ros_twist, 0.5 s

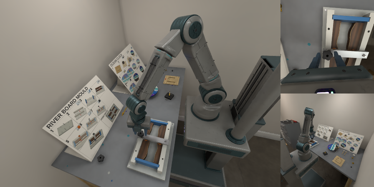R 405 263 91, 1 0 -100, -99 -11 -1, 45. Base. Camera 249 604 704, 27 -70 -66, -96 -28 -9

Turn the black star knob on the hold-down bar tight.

twist: {linear: {x: 0.001, y: -0.002, z: 0.000}, angular: {x: 0.00, y: 0.01, z: 1.94}}
gripper: {position: 0.045}
cmd_vel: {linear: {x: 0.000, y: 0.000}, angular: {z: 0.000}}
